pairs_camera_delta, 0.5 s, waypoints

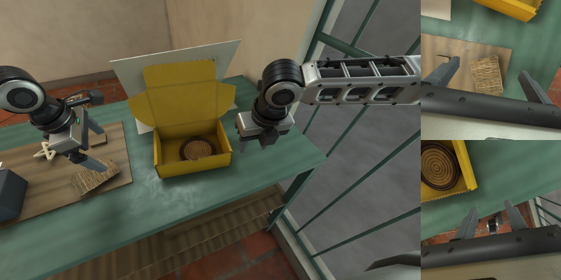R 112 16 485, -3 53 85, 98 -15 13, 50. L -287 21 478, 13 49 86, 35 79 -50, 110. Base. Head -12 49. Camera 1329, 0 -66 -75

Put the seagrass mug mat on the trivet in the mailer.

R: position x=+0 y=+0 z=+0 | L: position x=-56 y=+32 z=+11 rotation rx=-8.3 ry=-14.6 rz=-19.2 grip=+1 | base forward=+0 left=+0 turn_left=+0.0
